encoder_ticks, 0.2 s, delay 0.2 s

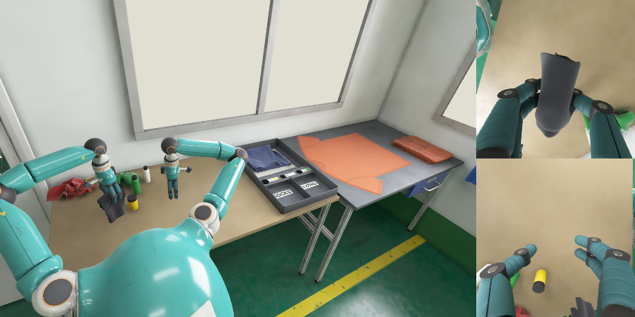R joints 129 93 -60 128 122 -103 -82, 370 -240 952, -1 0 -100, -89 46 1, 59, tips 0 -39 145, 12 37 147, -12 38 147. L joints 154 49 -87 96 -52 91 98, 426 0 985, -8 -4 -100, 94 33 -9, 15, tips 0 16 145, 12 -17 146, -12 -16 146. Torso joints 301. Base. Camera -449 133 1727, 62 -56 -55, -63 -77 8
3511,3106,1365,3508,3436,876,1117,59,0,-39,145,12,37,147,-12,38,147,3803,2607,1056,3138,1462,3081,3165,15,0,16,145,12,-17,146,-12,-16,146,301,0,0,2048

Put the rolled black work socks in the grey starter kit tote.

3510,3109,1365,3508,3436,876,1114,60,0,-39,145,12,38,147,-12,38,147,3803,2605,1056,3137,1462,3082,3165,0,0,10,143,12,-12,145,-12,-12,145,301,0,-16,2036
